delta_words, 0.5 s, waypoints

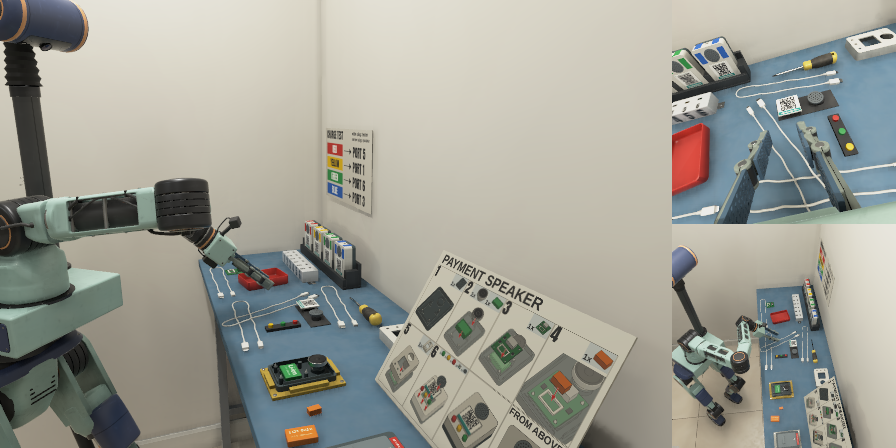R -198 427 1218, 69 67 28, 37 1 -93, 42. Base. Camera 1348, 0 22 98, 100 0 0

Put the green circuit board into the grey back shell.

R left 84 down 1 away 184 ccw 1 tipleft 1 B500500500
